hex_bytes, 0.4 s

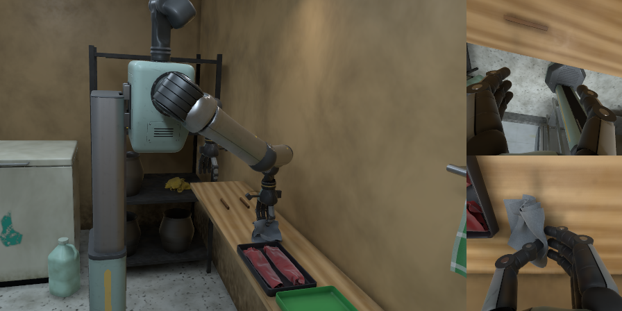R 175 626 1517, 3 100 -1, -36 2 93, 4, tips 0 -10 143, 23 9 145, 0 12 146, -23 10 145. L -77 505 1758, 1 100 -1, 43 -1 -90, 110, tips 0 65 145, 23 -63 147, 0 -63 147, -23 -63 147. Base. Camera 691, 1 23 97, 100 -6 0

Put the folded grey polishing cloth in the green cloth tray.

82B7676A27EF8147FBFFF800800800800800800800800800800800800800800800800800800201800800800800800800800800800800800800800800800
